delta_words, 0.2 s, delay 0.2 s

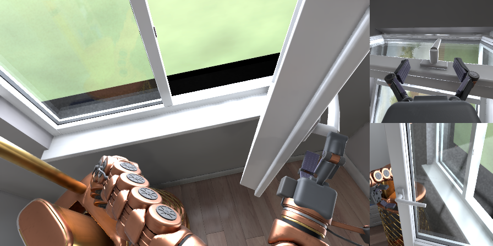R 229 331 176, 50 -21 84, 11 98 18, 96. Camera 819, -10 79 61, 99 13 0

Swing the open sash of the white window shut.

R left 27 up 2 away 51 ccw 3
